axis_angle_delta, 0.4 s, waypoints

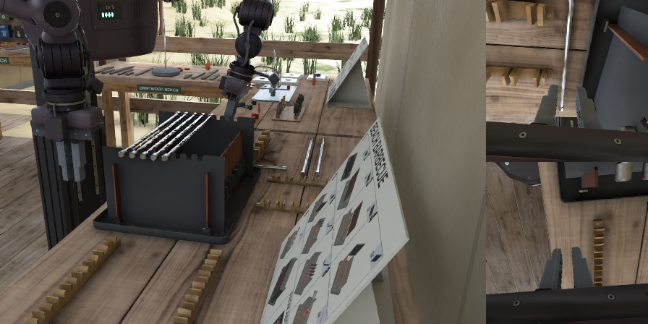R 304 -279 143, 0 0 -100, 92 40 0, 12. L 266 230 129, -21 -14 -97, 39 -92 5, 22. Base. Camera 1006 -745 457, -54 77 -34, 81 58 2

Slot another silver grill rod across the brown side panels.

right position: 0.0 0.0 0.0; rotation: -0.23 -0.97 -0.05 0.1
left position: 0.1 0.0 -10.0; rotation: -0.91 -0.40 -0.13 0.6
base: 0.0 0.0 0.0
